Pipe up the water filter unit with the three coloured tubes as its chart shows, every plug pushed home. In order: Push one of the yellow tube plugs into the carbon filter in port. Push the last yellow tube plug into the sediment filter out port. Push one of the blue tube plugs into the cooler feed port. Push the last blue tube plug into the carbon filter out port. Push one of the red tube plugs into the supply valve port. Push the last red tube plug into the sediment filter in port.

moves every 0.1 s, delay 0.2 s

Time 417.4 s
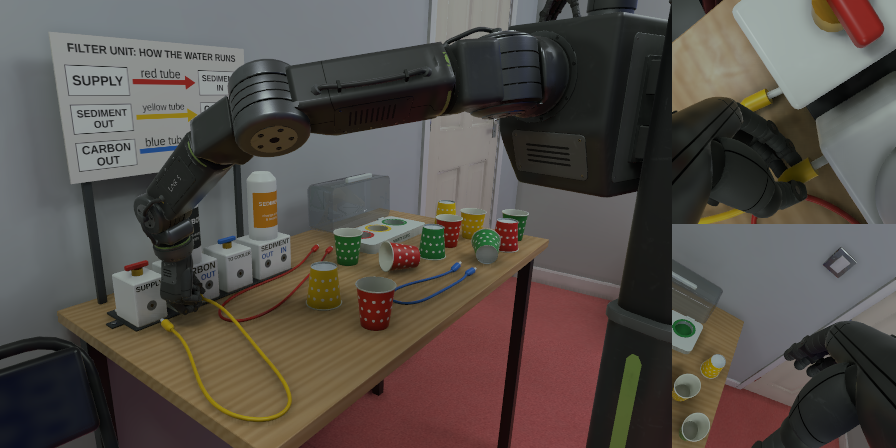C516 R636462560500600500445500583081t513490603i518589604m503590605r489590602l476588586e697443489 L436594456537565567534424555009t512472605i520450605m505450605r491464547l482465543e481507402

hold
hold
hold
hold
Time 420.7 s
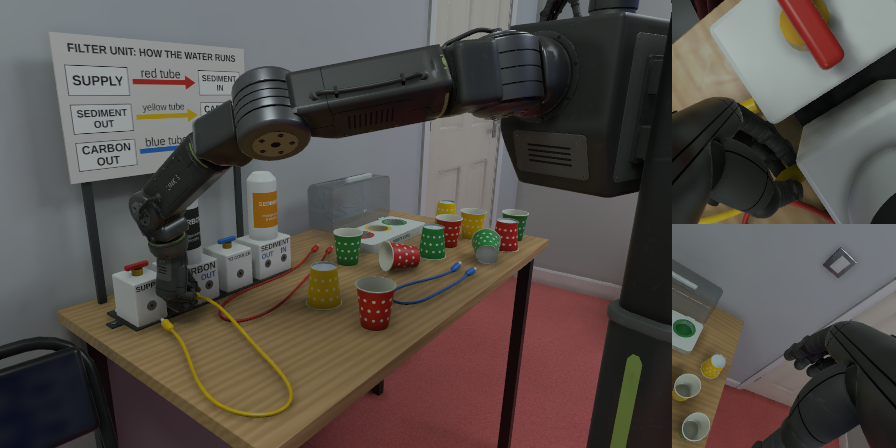C516 R636462560500600500445500583081t513490603i518589604m503590605r489590602l476588586e697443489 L433594458538565566533424556008t510470604i519450605m504449605r491464547l482465543e480509407

hold
L496496508
L496498508
L496499508
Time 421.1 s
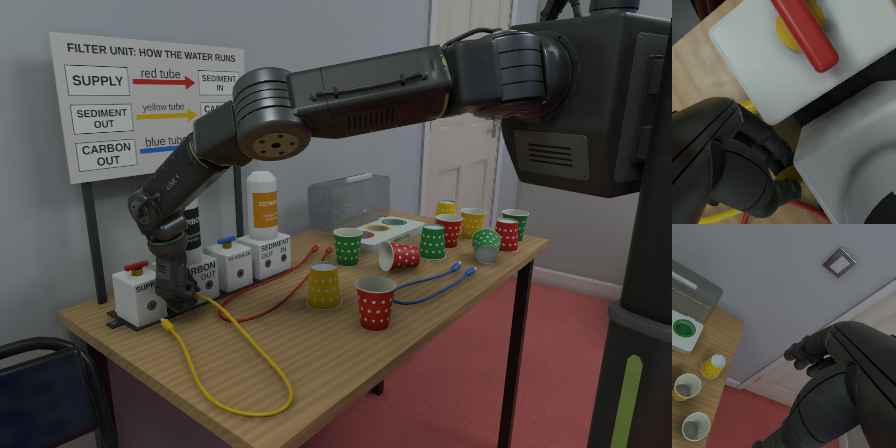C516 R636462560500600500445500583081t513490603i518589604m503590605r489590602l476588586e697443489 L433593458538565566533424556008t509469603i516448605m503448606r491464547l482465543e480509408

L496499507
L496499505
L497498504
L498497504
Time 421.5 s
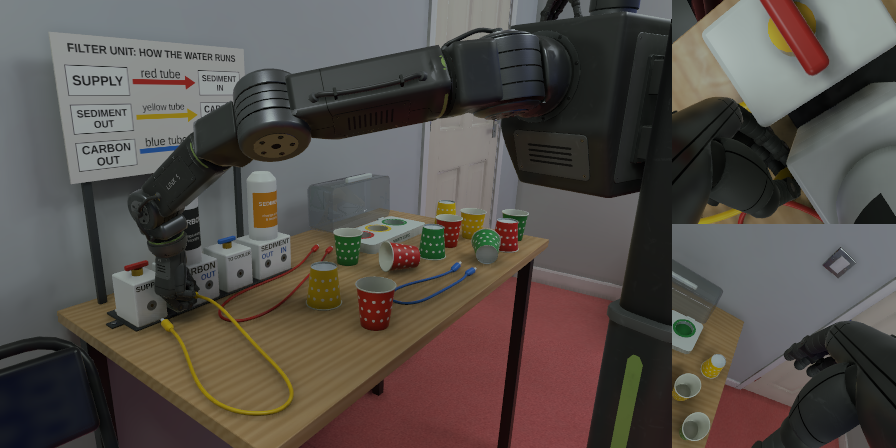C516 R636462560500600500445500583081t513490603i518589604m503590605r489590602l476588586e697443489 L432594459538565566533424556008t509468603i516448606m503448606r491464547l482465543e480509409

hold
hold
hold
hold
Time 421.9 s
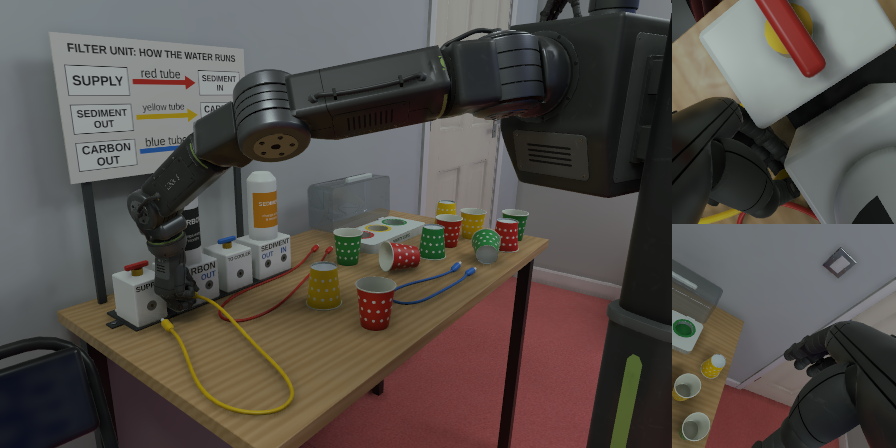C516 R636462560500600500445500583081t513490603i518589604m503590605r489590602l476588586e697443489 L432594459538565566533424556008t509468603i516448606m503448606r491464547l482465543e480509409

L499498502
L501499500
L502499499
L503500497
L503500497501500500500
L504499497
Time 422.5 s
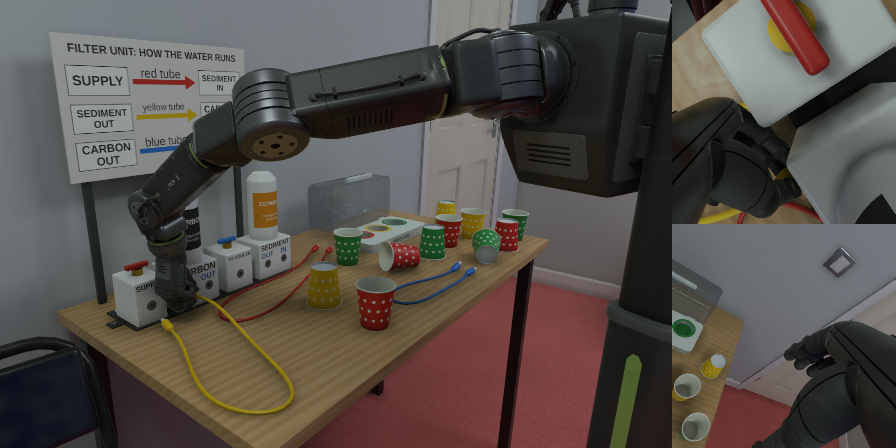C516 R636462560500600500445500584081t513490603i518589604m503590605r489590602l476588586e697443489 L433594459537565566534424556008t510468603i516448606m504448606r491464547l482465543e480509408

Lt505471484i501518492m500516491
L503499498t504473486i501517493m500515492
Lt505469483i499519492m501517491
Lt506465480i496521491m502519490
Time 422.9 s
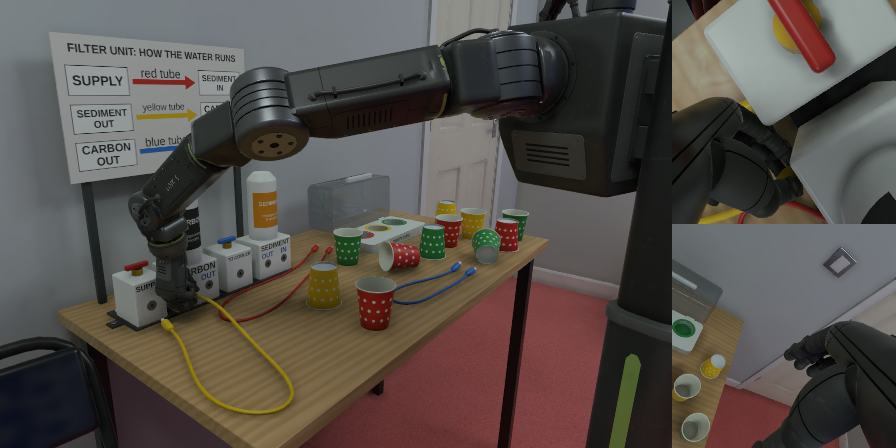C516 R636462560500600500445500584081t513490603i518589604m503590605r489590602l476588586e697443489 L433594458537565567534424555007t511469604i521449606m502449605r491464547l482465543e480508406

Lt506464478i495522490m500520489
hold
hold
Lt505466480i495520491m500519490
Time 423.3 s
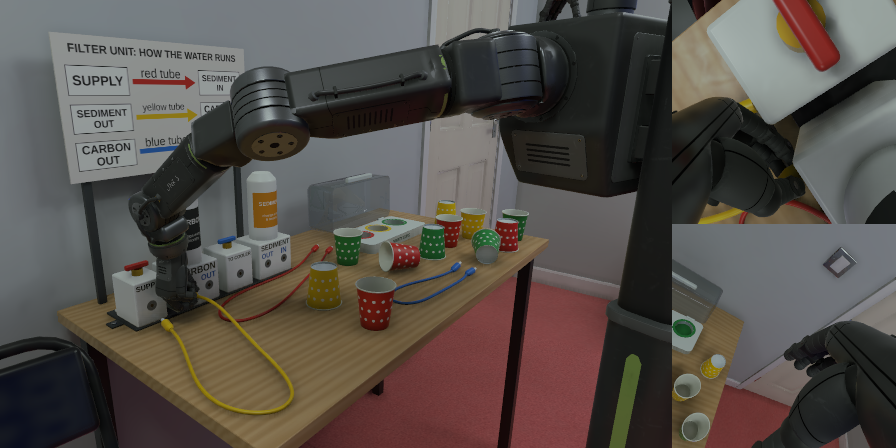C516 R636462560500600500445500583081t513490603i518589604m503590605r489590602l476588586e697443489 L433594458537565567533424555007t513469604i522449606m504449605r491464547l482465543e480508406

Lt504471485i495517493m501516492
Lt503472486m500515492
Lm497515492
Lt502471485m496516492
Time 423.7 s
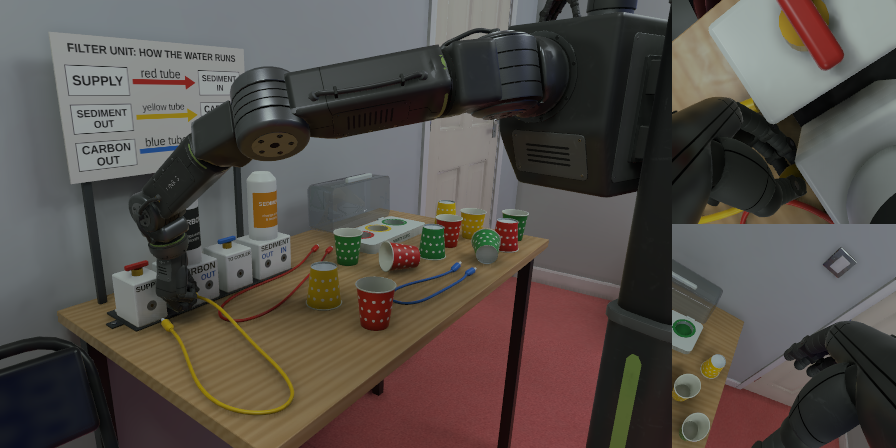C516 R636462560500600500445500583081t513490603i518589604m503590605r489590602l476588586e697443489 L434594458537565567533424555008t514470604i523449606m508449606r491464547l482465543e480508406

L500499500t502479490i495512495m499511494r500500501l500500501
L500499501t500496498i497502498m501501498r500502505l500501503
Lt500508500i499495499m501494499l501502506
Lt500510501i500494500m501493500r500502506
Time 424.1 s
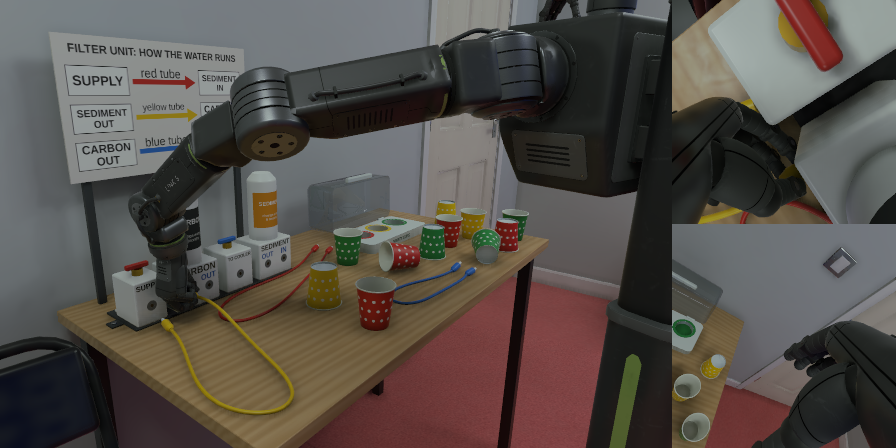C516 R636462560500600500445500583081t513490603i518589604m503590605r489590602l476588586e697443489 L433594458537565567533424555009t513470604i521449605m505449605r491464548l481466544e480509406

Lt500510501i499494500m501493500
L500499499t500505501m501497501r500500503
Li499499500l500500501
Lt500499500m500501500l500500501
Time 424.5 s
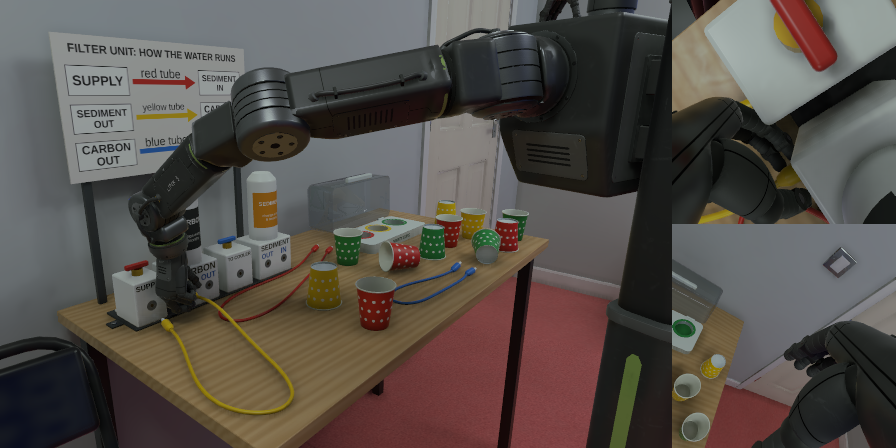C516 R636462560500600500445500583081t513490603i518589604m503590605r489590602l476588586e697443489 L433594459537565567533424555025t513480605i520442605m506441605r491466554l482467549e480509407

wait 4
L501499499
hold
hold
L500491488499500502500
L500482477497501504500
L499473465493502507500
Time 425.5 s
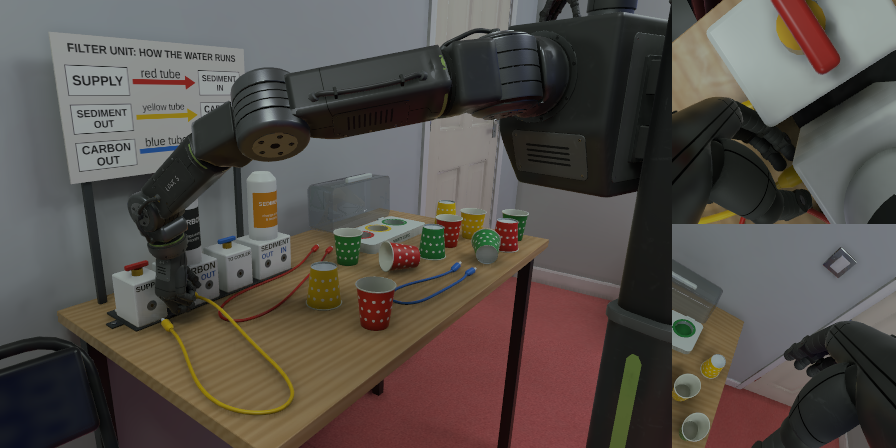C516 R636462560500600500445500583081t513490603i518589604m503590605r489590602l476588586e697443489 L433593458537565566534424555024t513479605i520442605m506442605r491466555l482467550e480508406

L499468460490503510500
L499466460486504514500
L501467464482505518500
L504473477479506522500
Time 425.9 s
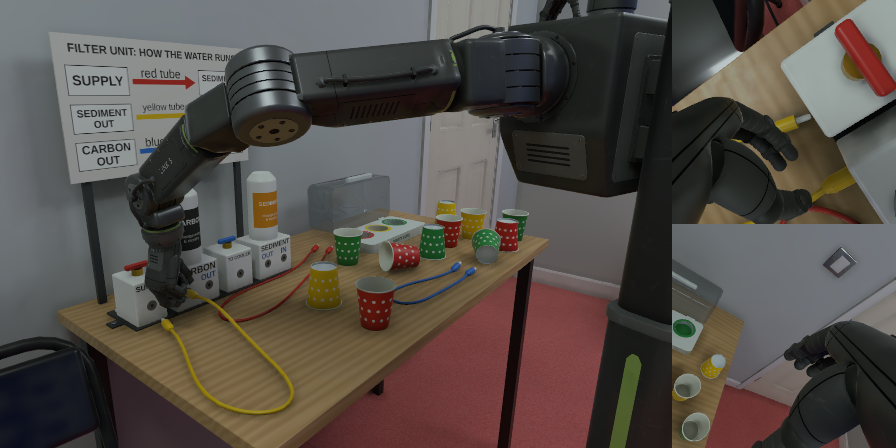C516 R636462560500600500445500583081t513490603i518589604m503590605r489590602l476588586e697443489 L432585445532575559543434562024t513479605i520442605m506442605r491466555l482467550e482501393

L507480490478507526500
L507492504479509528500
L504503511481511529500
L499516512483512527500
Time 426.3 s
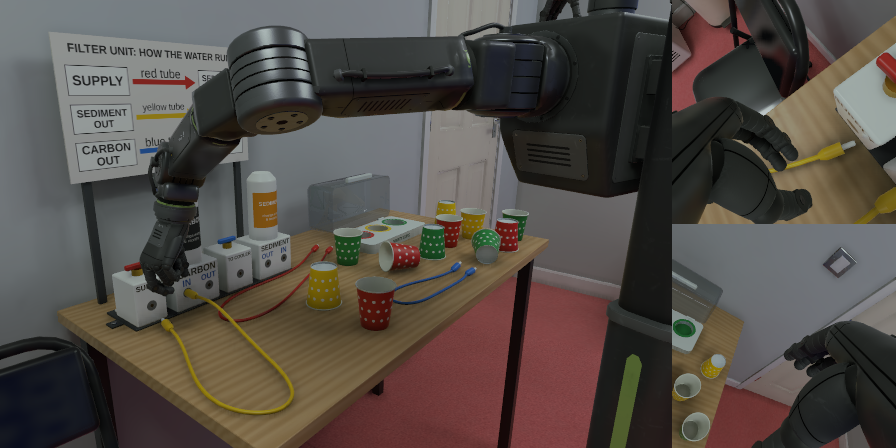C516 R636462560500600500445500583081t513490603i518589604m503590605r489590602l476588586e697443489 L433578439513592537561464570024t513479605i520442605m506442605r491466555l482467550e485499385

L495525508485512524500
L492532502488511520500
L491534497491510515500
L493526496495507510500
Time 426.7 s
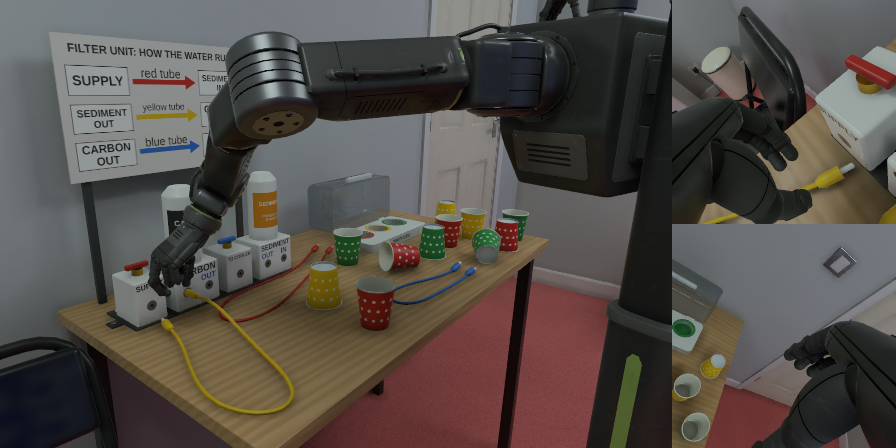C516 R636462560500600500445500583081t513490603i518589604m503590605r489590602l476588586e697443489 L431585441489598519576496565024t513479605i520442605m506442605r491466555l482467550e483501391

L497515497
hold
hold
hold
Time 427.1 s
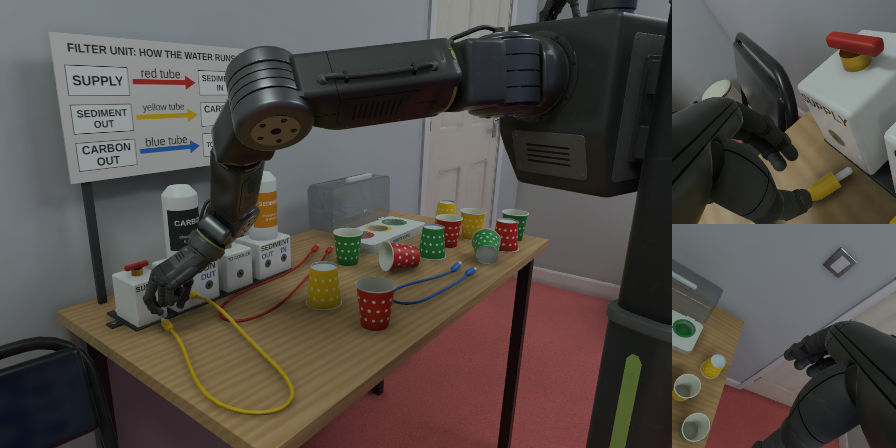C516 R636462560500600500445500583081t513490603i518589604m503590605r489590602l476588586e697443489 L429592441482597515580505560024t513479605i520442605m506442605r491466555l482467550e482504395

L498508502502499502500
L496517504503499503500
L496523504503499503500
L497522503502499502500
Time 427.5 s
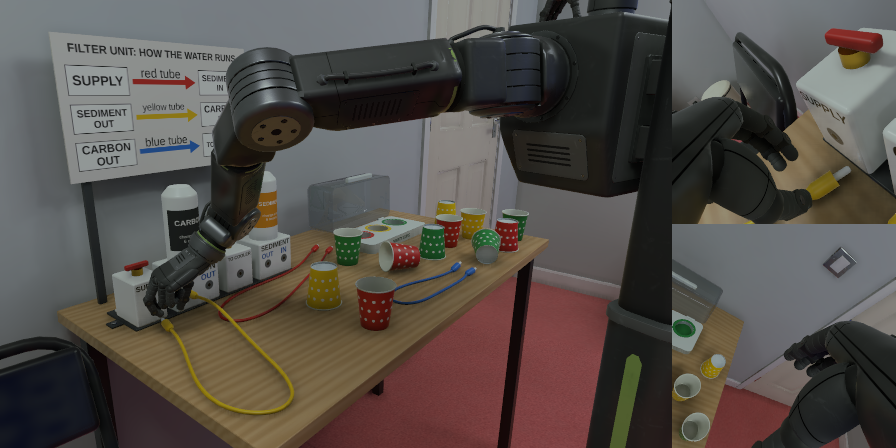C516 R636462560500600500445500583081t513490603i518589604m503590605r489590602l476588586e697443489 L428594441480597517579506560024t513479605i520442605m506442605r491466555l482467550e481505397

L499518501
L500514500
L501509499
hold
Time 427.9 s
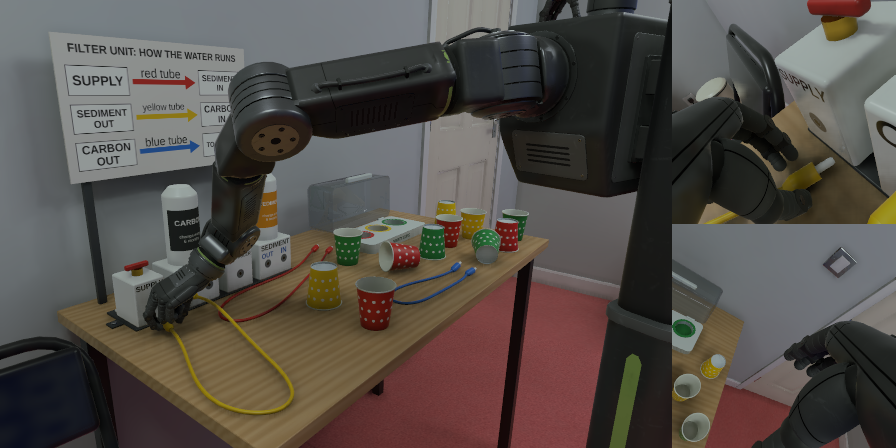C516 R636462560500600500445500583081t513490603i518589604m503590605r489590602l476588586e697443489 L427601442479596518579506561024t513479605i520442605m506442605r491466555l482467550e481508401

hold
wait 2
Lt499495500i500504500m500505500
hold
Li500504500m500505500
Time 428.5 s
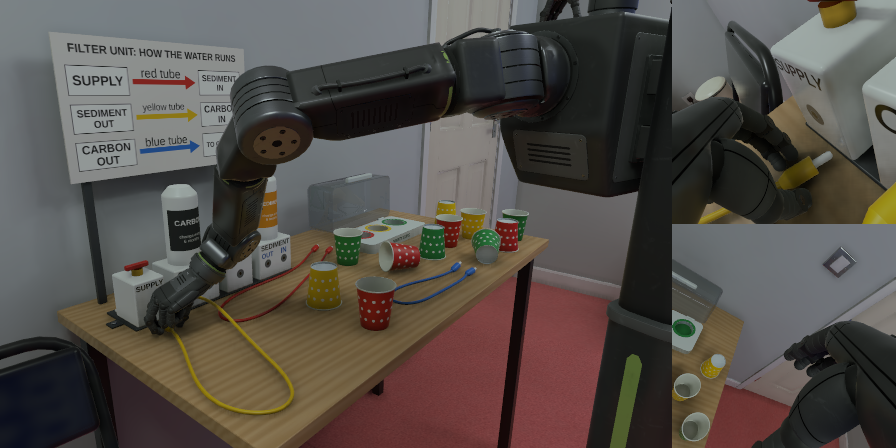C516 R636462560500600500445500583081t513490603i518589604m503590605r489590602l476588586e697443489 L427602442479596518579506561023t513478605i520442605m506442605r491466555l482467550e481509402

Lt500495500i500504500m500505500
Lt500495500i500504500m500505500
Lt500495500i500505500m500505500
Lt500499500i500501500m499506500
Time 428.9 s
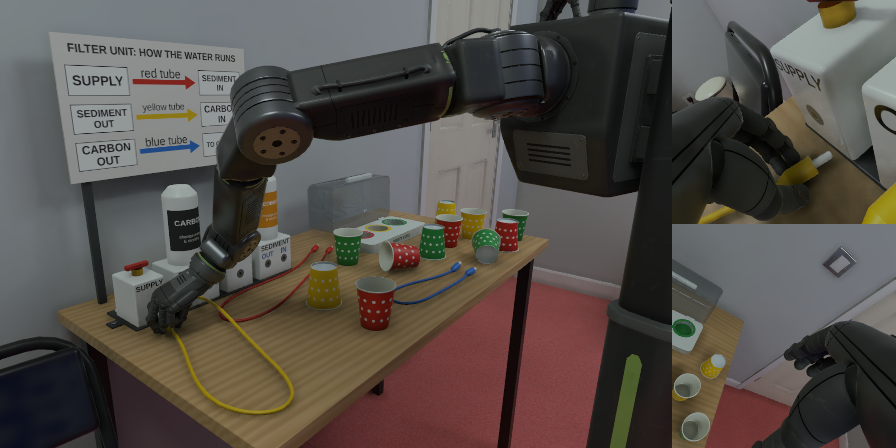C516 R636462560500600500445500583081t513490603i518589604m503590605r489590602l476588586e697443489 L427602442478596518579506561013t513474605i520447605m506448605r491466555l482467550e481509402

L501501500t500493498i500502499m499503499
L501501500501500500500t501484495i499506498m499506497r500500498l500500498
Lt502477490i498510496m499509494l501500498
Lt502477490i498511496m499511494r500500498
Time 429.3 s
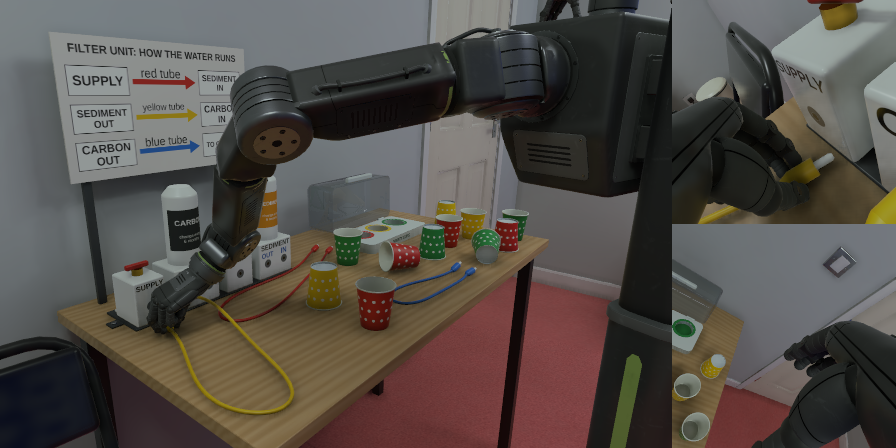C516 R636462560500600500445500583081t513490603i518589604m503590605r489590602l476588586e697443489 L427601442478596518579506561011t513472605i520449605m505449606r491466555l482467550e481509402

Li498512496m499512495r500500498l501499498
Lr500500498
Lr500500498l500500498
Lt503479491r500500498l500500498
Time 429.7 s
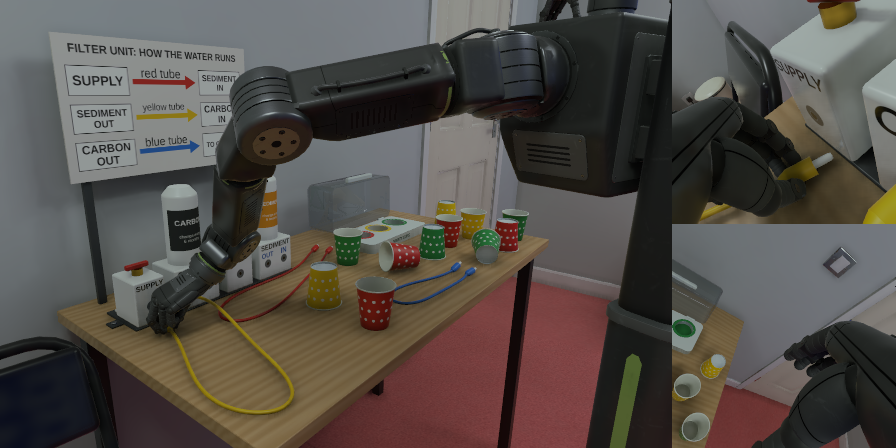C516 R636462560500600500445500583081t513490603i518589604m503590605r489590602l476588586e697443489 L427602442478596519579506561008t513470604i520449605m505449605r491466553l483467547e481509402

hold
L502500498i498512495r500500498l500500498
L507494494499498498500
L514486490499497496500r500499498l500499498
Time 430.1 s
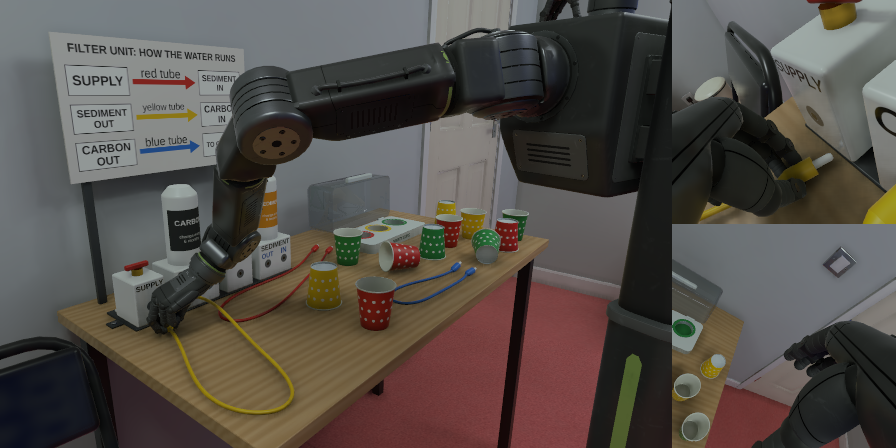C516 R636462560500600500445500583081t513490603i518589604m503590605r489590602l476588586e697443489 L427602442478596519579506561008t513470604i520449605m505449605r492466550l482467545e481509402

L518475491500496493500t502482493i498510497m500510496r500499498
L521468496503496490500t502484494i499509497m500509496
L524465506508497488500t502482493i498510496m500510495r500499499l500499499
L527465516512497486500t502480492i498512496m500511495
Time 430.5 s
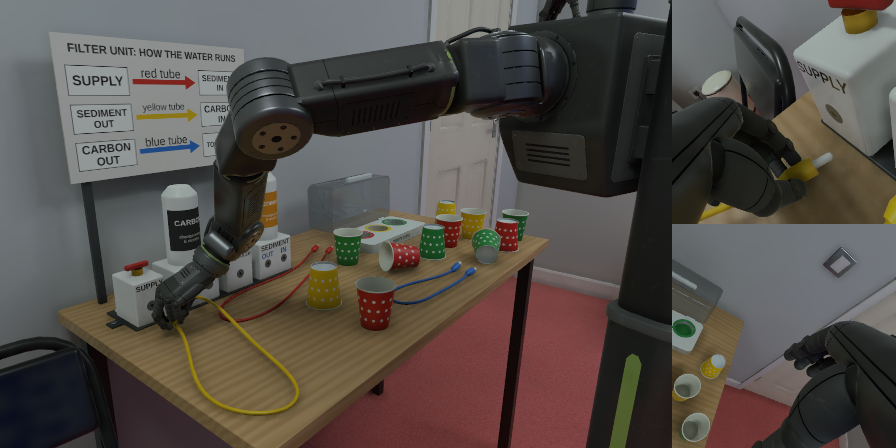C516 R636462560500600500445500583081t513490603i518589604m503590605r489590602l476588586e697443489 L432596440483597518577501564009t513470604i520449605m505450605r492465548l482466543e482505395

L531470527516498484500t502478491i498512495r500499499
L535477534518498483500
L540486540521497482500
L544493543522497482500
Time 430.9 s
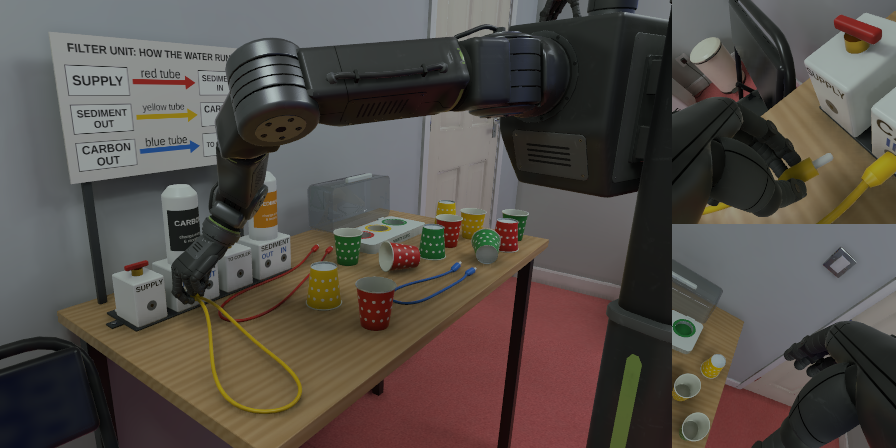C516 R636462560500600500445500583081t513490603i518589604m503590605r489590602l476588586e697443489 L442586447498595533573479565008t512470604i520450605m505450605r492464547l482465542e484501388

L546499545523497482500
L546501546523497482500
L546503547523497483500
L545504547522496484500
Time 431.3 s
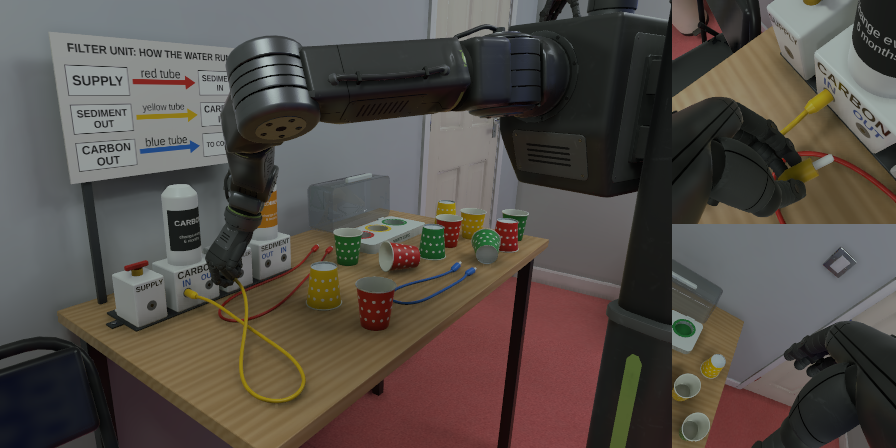C516 R636462560500600500445500583081t513490603i518589604m503590605r489590602l476588586e697443489 L456585463514582555564450559008t512470604i520450605m505449606r492464547l482465542e484501388

L542507547519496486500e494506521
L537509546516495488500e493506528
L528514543512495491500t504479491i498511496m500512494e493508532
L520517538508496494500e495513533
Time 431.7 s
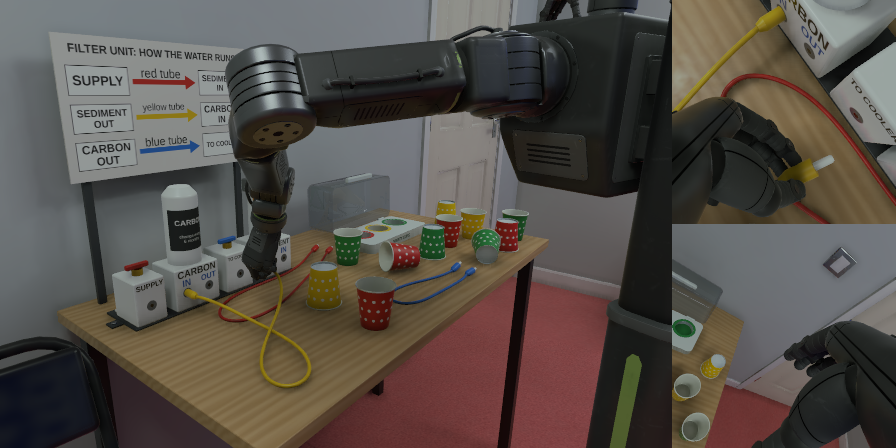C516 R636462560500600500445500583081t513490603i518589604m503590605r489590602l476588586e697443489 L470586479523565572552429548008t512470604i520450605m505449606r492464547l482465542e482503394

L510521531504496497500e496514533
L504521524
L500516515
hold
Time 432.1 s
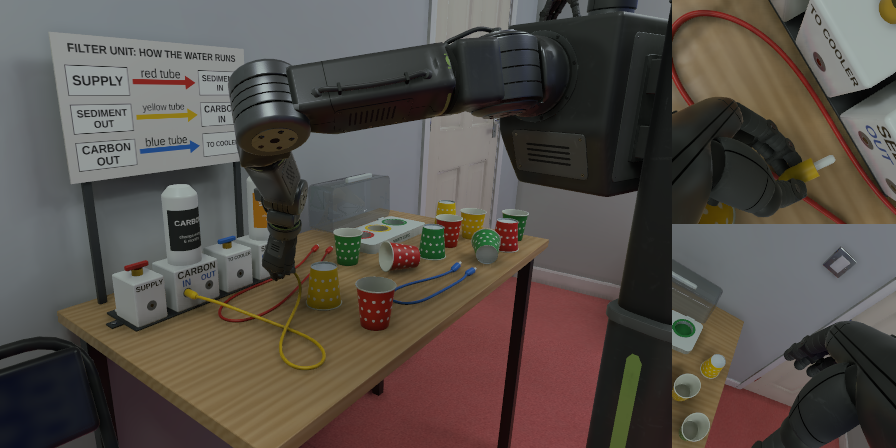C516 R636462560500600500445500583081t513490603i518589604m503590605r489590602l476588586e697443489 L475592490522559577546424545008t513471604i520450605m507450605r492464547l482465542e480507405

Lt503481493i498509497m498510495
Lt502485494i499508497m498508496
Lt502485495
hold
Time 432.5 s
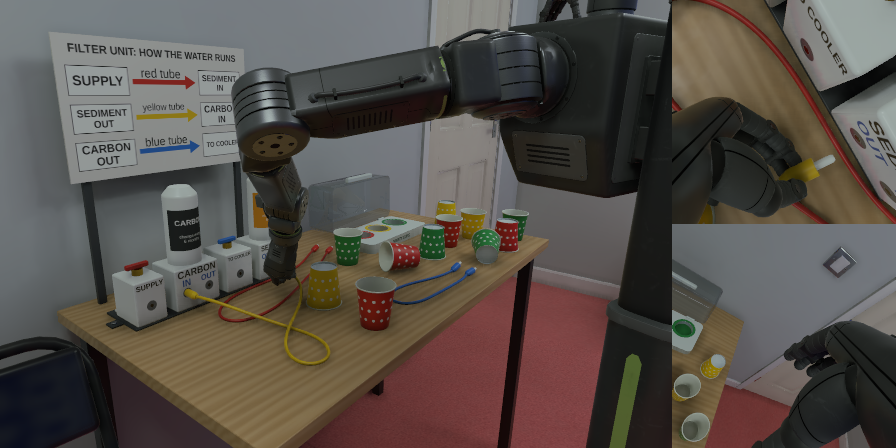C516 R636462560500600500445500583081t513490603i518589604m503590605r489590602l476588586e697443489 L474595492522559578546424545009t513471604i520449605m506450605r492464547l482465542e480509408

L499499501500499500500
L497499502499498499500
L495498504499496498500
L493497505499496498500
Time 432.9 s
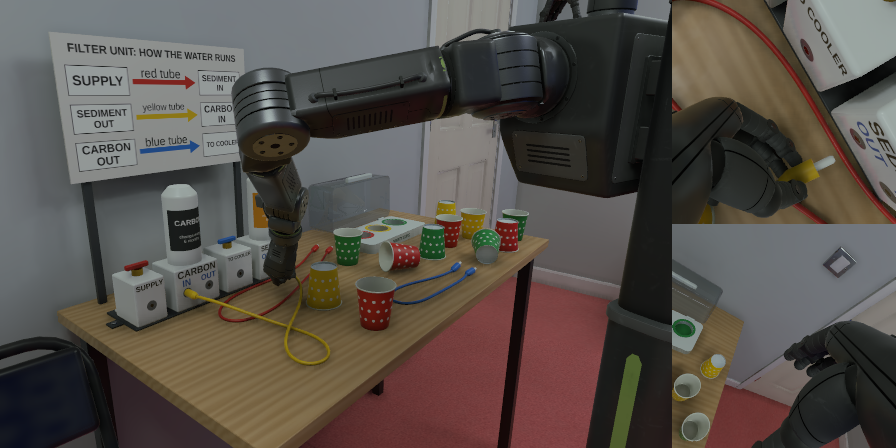C516 R636462560500600500445500583081t513490603i518589604m503590605r489590602l476588586e697443489 L474595493522559578545424546009t512472605i520450605m505450605r492464547l482465542e480509408

L493497506499496498500
L493497506498496498500t503483494
L493498506498496498500
L494498505
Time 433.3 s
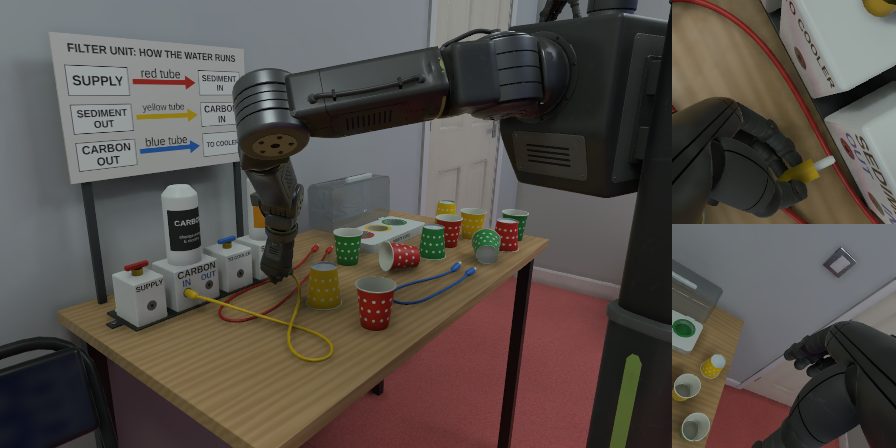C516 R636462560500600500445500583081t513490603i518589604m503590605r489590602l476588586e697443489 L471594494520560577541423549009t512472605i520450605m505450605r492464547l482465542e480509410

L495499504
L496499503
L497500502
hold
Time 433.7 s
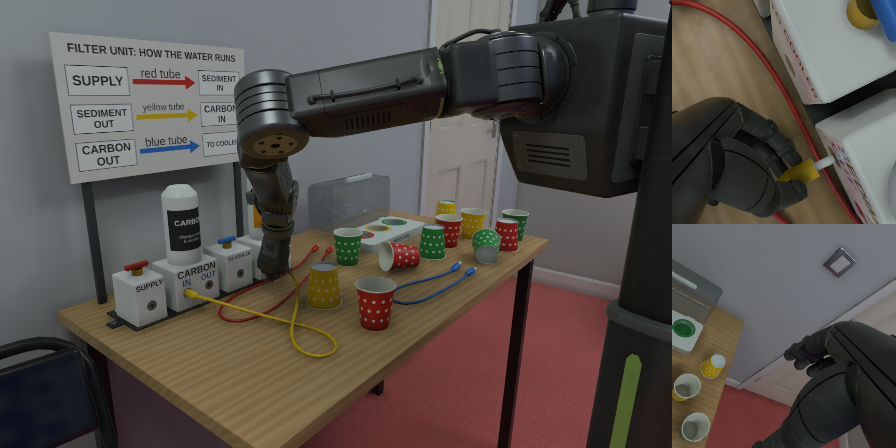C516 R636462560500600500445500583081t513490603i518589604m503590605r489590602l476588586e697443489 L469594496519561577539423551009t512471605i520450605m505450605r492464547l482465542e480509412

L499499501t504481493i498509497m500509496
Lt505479492i498510497m500510496
Lt505477491i498511496m499511495
hold
hold
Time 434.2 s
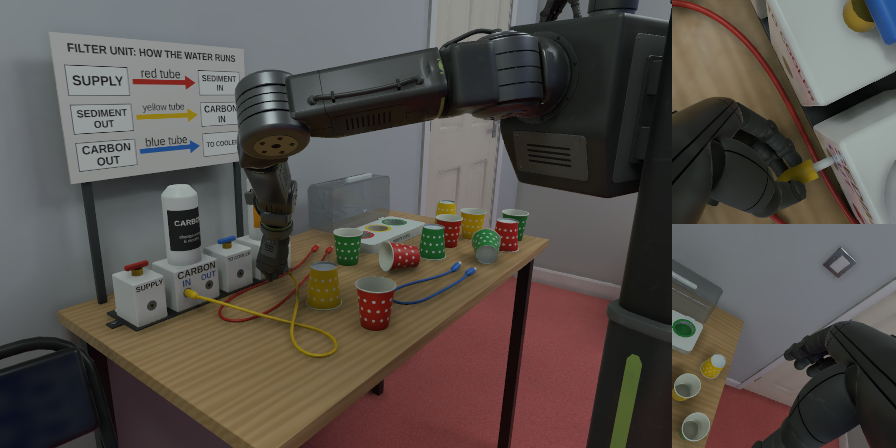C516 R636462560500600500445500583081t513490603i518589604m503590605r489590602l476588586e697443489 L469594496519561577539423551009t512471604i520450605m506450605r492464547l482465542e480509413

L501499499t506478491
L502499498
L503499497
L504500496
L504500497t503484494i498508496m501508496
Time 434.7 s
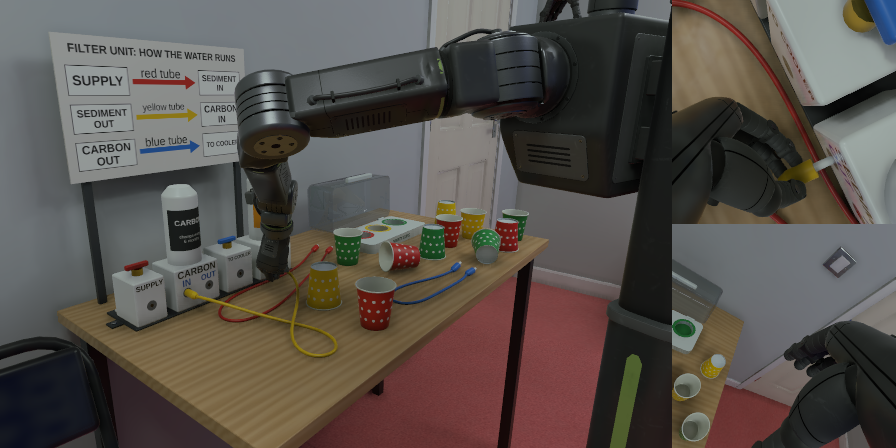C516 R636462560500600500445500583081t513490603i518589604m503590605r489590602l476588586e697443489 L469594496518561577539423551008t513471605i520450605m504450605r492464547l482465542e480509412

L502501499501501500500
L499501502i498509497
L497500503i498508497m499507497
L496500504
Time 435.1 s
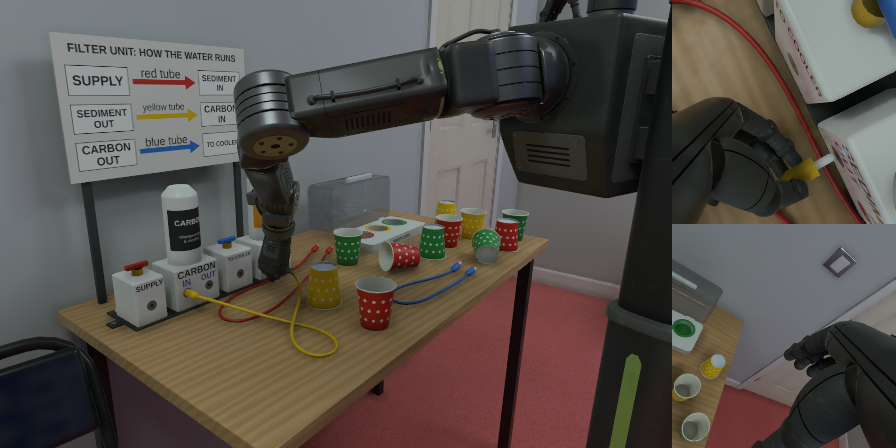C516 R636462560500600500445500583081t513490603i518589604m503590605r489590602l476588586e697443489 L470594496519561577539423551009t514472605i520450605m506450605r492464547l482465542e480509412

L496499503
hold
hold
Lt503482494m500508497
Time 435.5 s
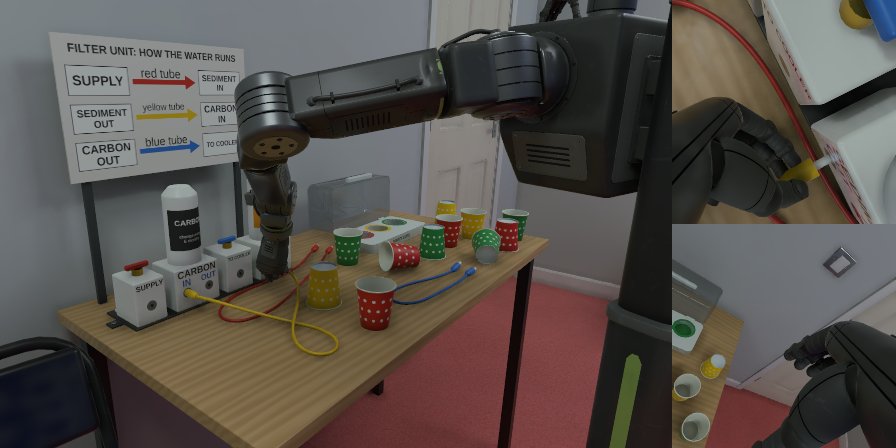C516 R636462560500600500445500583081t513490603i518589604m503590605r489590602l476588586e697443489 L469594497519560577539423550009t513472605i519450605m505450605r492464547l482465542e480509413

Lt503480492i499509497m500509496
Lt503478491i499510496m500510495
Lt503477490i499511496m499510495
L499499501
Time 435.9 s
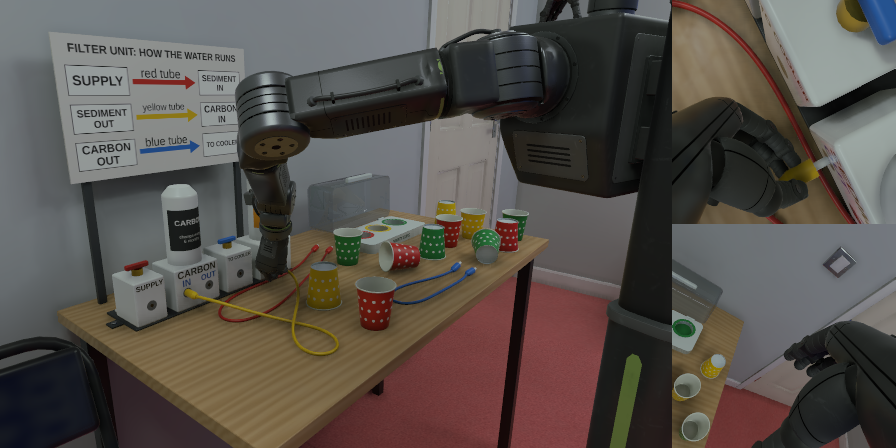C516 R636462560500600500445500583081t513490603i518589604m503590605r489590602l476588586e697443489 L469594497519560577539423550009t513471605i519450605m506450605r492464547l482465542e480509413

L498499502i498511496
L497499504
L496499505
L495499506
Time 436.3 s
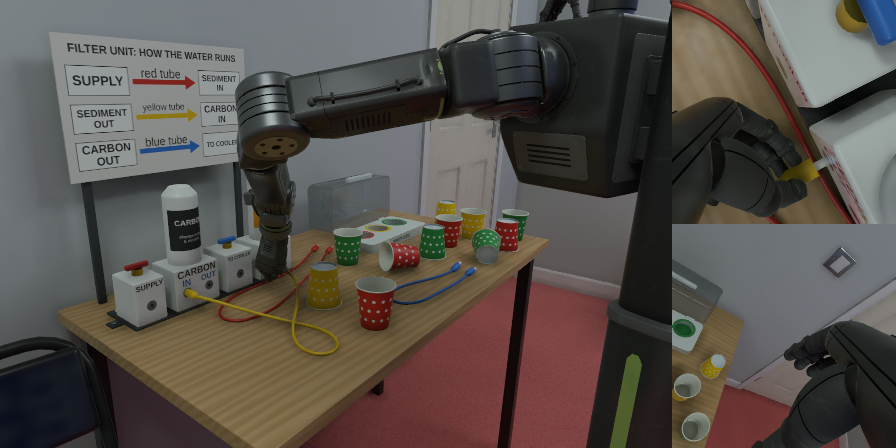C516 R636462560500600500445500583081t513490603i518589604m503590605r489590602l476588586e697443489 L468594497519560577539423550008t513471604i520450605m505450605r492464547l482465542e480510413

L495499506
L500500500500500500500
L501499499
hold
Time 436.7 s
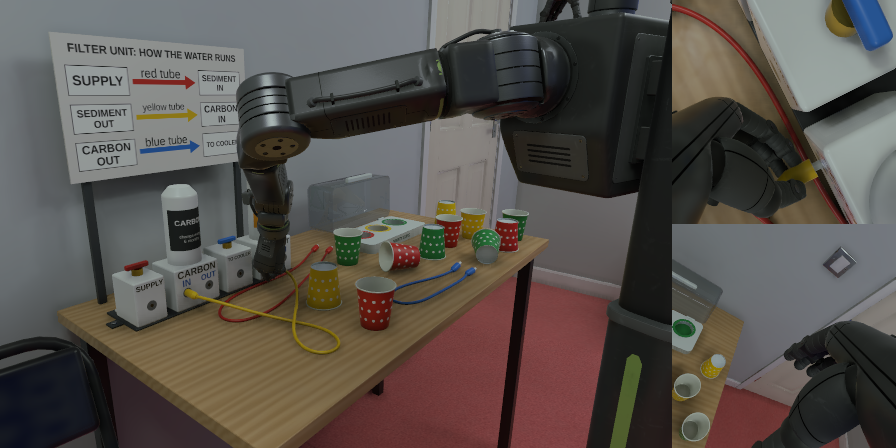C516 R636462560500600500445500583081t513490603i518589604m503590605r489590602l476588586e697443489 L467594498519561577539423551008t512471604i519450605m505450605r492464547l482465542e480510414

hold
L501499500
hold
Lt504479491
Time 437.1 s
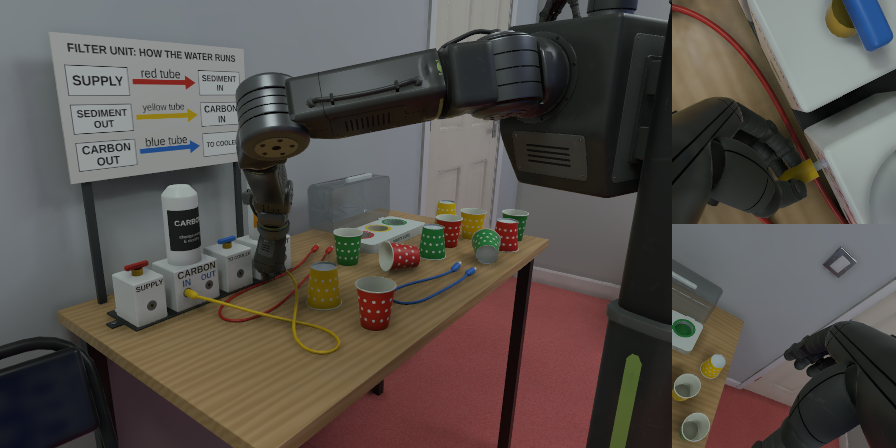C516 R636462560500600500445500583081t513490603i518589604m503590605r489590602l476588586e697443489 L468594498519561577539423551008t513471604i520450605m505450605r492464547l482465542e480510414

L500499501t504475489i498513495m499513494
L498498503t505471486i497515494m499514493
L497498504t505467482i497517492m499516491
L496497505t506464479i497519491m499518490
L495497506t507463478m499519490
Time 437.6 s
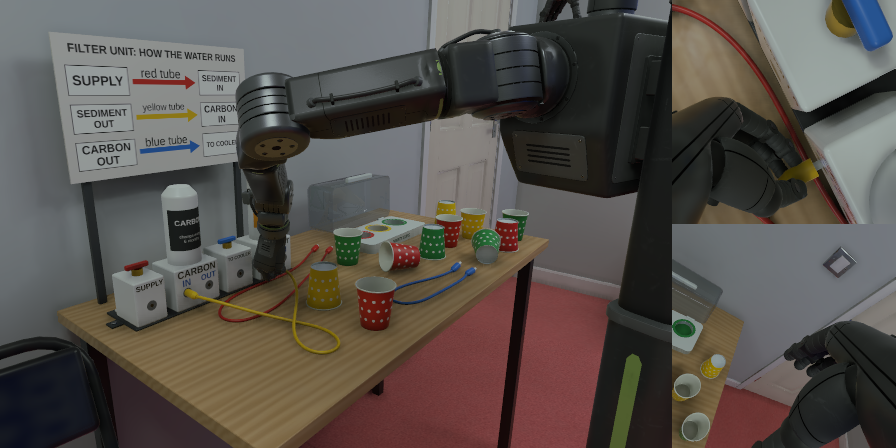C516 R636462560500600500445500583081t513490603i518589604m503590605r489590602l476588586e697443489 L467594498519561577539423551008t512471604i518450605m505450605r492464547l482465542e480510414

L495497507
L495496507i496519491
L495496507i495519491m498519489
L497496506
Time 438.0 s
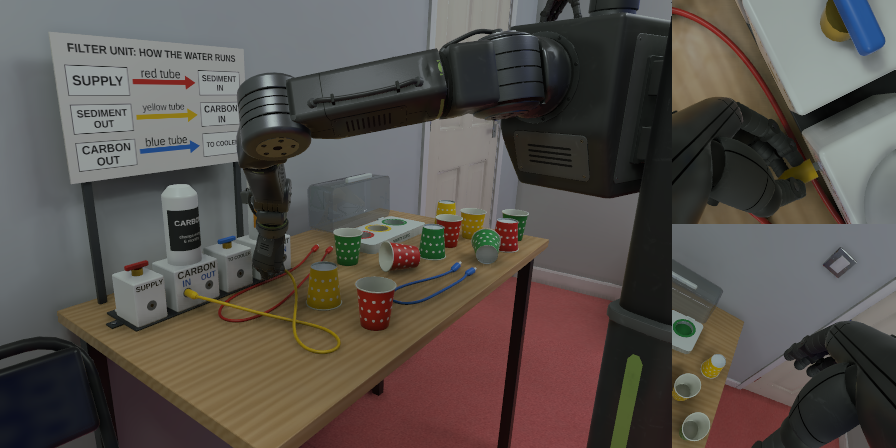C516 R636462560500600500445500583081t513490603i518589604m503590605r489590602l476588586e697443489 L467594498520561577539423551007t512470604i522451605m506450605r492464547l482465542e480510415

L498497506
L498498507
L498499507
L498500507
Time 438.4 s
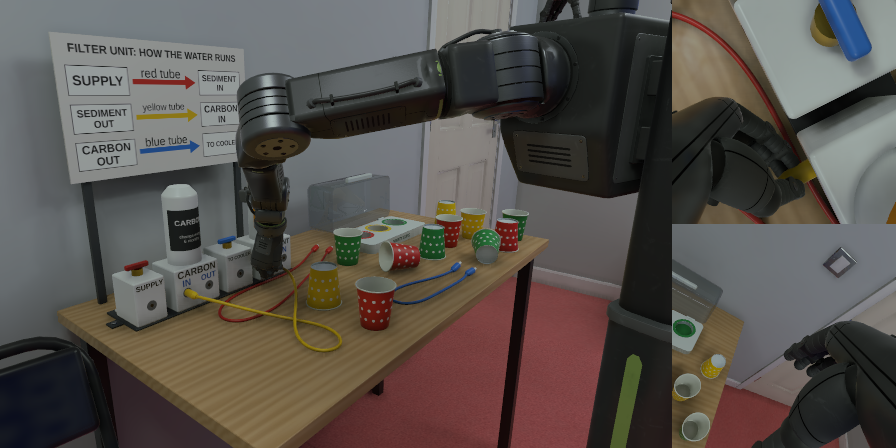C516 R636462560500600500445500583081t513490603i518589604m503590605r489590602l476588586e697443489 L466593499520561577539423551007t512470604i518450605m505450605r492464547l482465542e480510415

L497500506t507463477i499519491
L497499505
L497498506
hold
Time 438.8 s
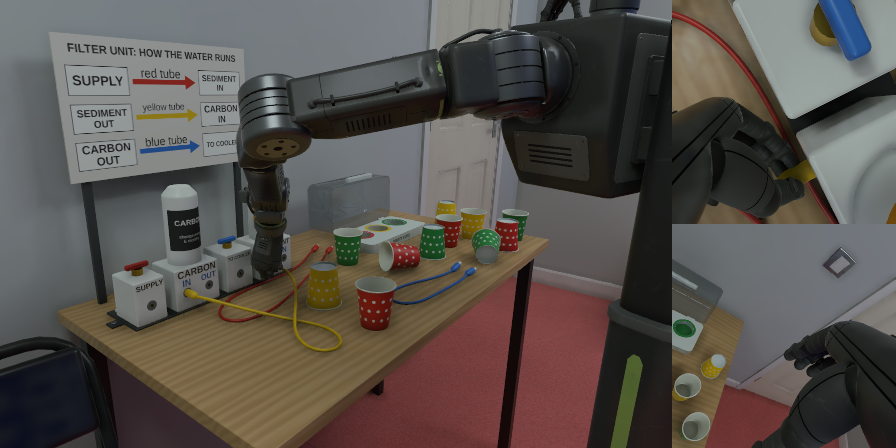C516 R636462560500600500445500583081t513490603i518589604m503590605r489590602l476588586e697443489 L466594499520561577539423551007t511470604i519450605m505450605r492464547l482465542e480510416

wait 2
L499499504
L501500502
L502500500
L503501499501500501500
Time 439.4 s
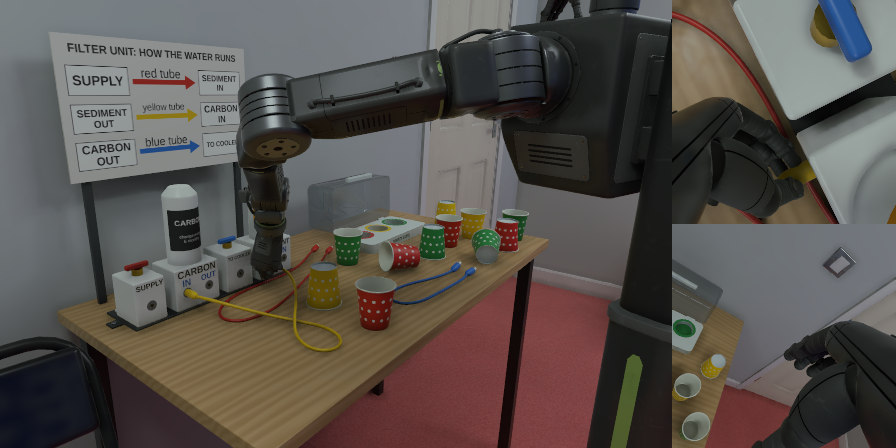C516 R636462560500600500445500583081t513490603i518589604m503590605r489590602l476588586e697443489 L466594499519561577539423551007t511469604i519451605m505449605r492464547l482465542e480510415

L504501498
L504501498
hold
hold
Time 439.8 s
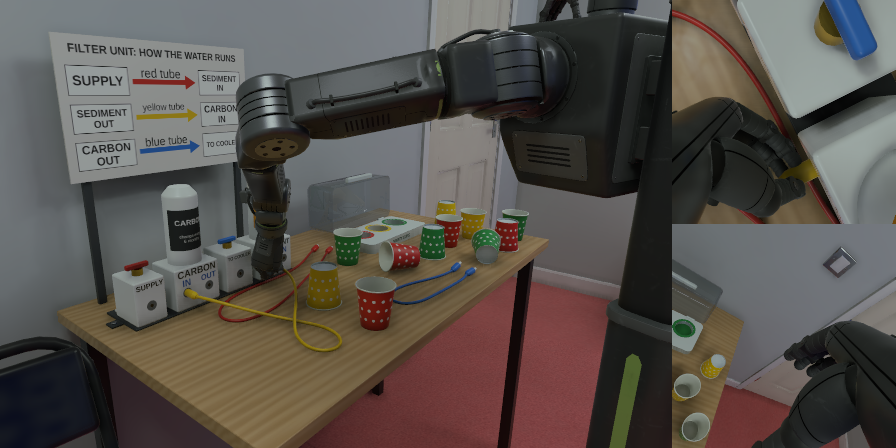C516 R636462560500600500445500584081t513490603i518589604m503590605r489590602l476588586e697443489 L466594499519561577539423551007t513470604i520451605m506450605r492464547l482465542e480510414

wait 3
Lt501479492i498509497m499510496
L502500500t499500500i500501500m500501500
Lt500501500i500499500m500499500
Lt500501500i500499500m500498500
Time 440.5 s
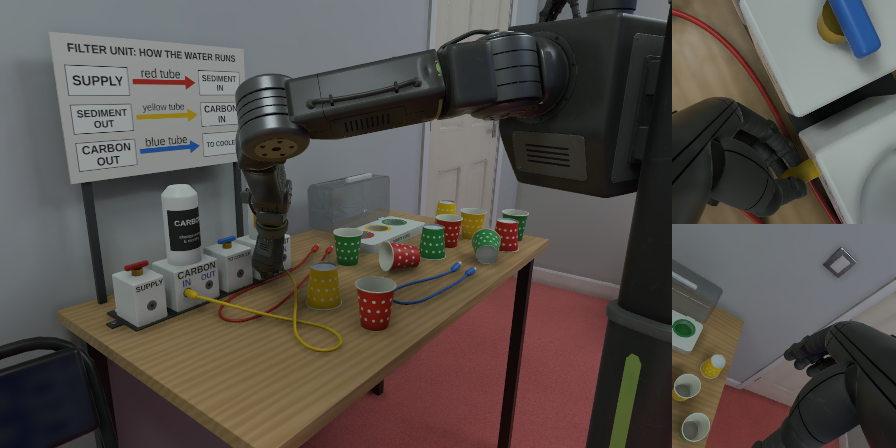C516 R636462560500600500445500583081t513490603i518589604m503590605r489590602l476588586e697443489 L466594498519560577540423550009t513471605i520450605m506450605r492464547l482465542e480510414

Lt500501499i500498499m500498499
Lt500502499i500498499m500498499
L501500499t500508500i500493500m500494500r500500502l500501503
Lt500507500i499492500r500501503
